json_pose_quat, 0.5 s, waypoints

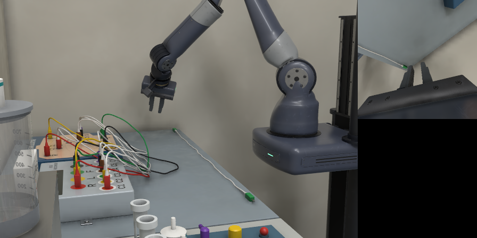R 434 -299 971, 1 -57 -82, 93 -30 23, 21. Base. Camera 718 1206 1237, -23 -95 -20, -97 24 -2
{"arm": {"position": [0.434, -0.299, 0.971], "rotation": [0.252, 0.790, 0.535, -0.162], "gripper": 0.021}, "base": [0.000, 0.000, 0.000]}

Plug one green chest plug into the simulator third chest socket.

{"arm": {"position": [0.348, -0.335, 0.920], "rotation": [0.307, 0.645, 0.631, -0.302]}}
